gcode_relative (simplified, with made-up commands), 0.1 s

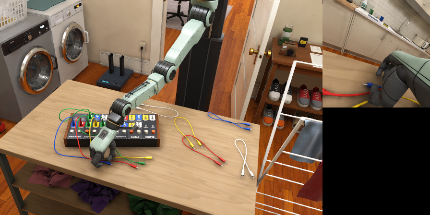R 897 -221 11, 16 4 -99, 92 -38 13, 15, tips 22 32 130, 24 79 131, 7 53 89, -14 48 80. Base. Camera 1662 220 993, -77 -20 -60, -30 95 6

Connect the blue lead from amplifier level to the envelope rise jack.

G91 G1 X-0.2 Y-0.2 Z-0.4 A0.0 B0.0 C0.0 S16.1
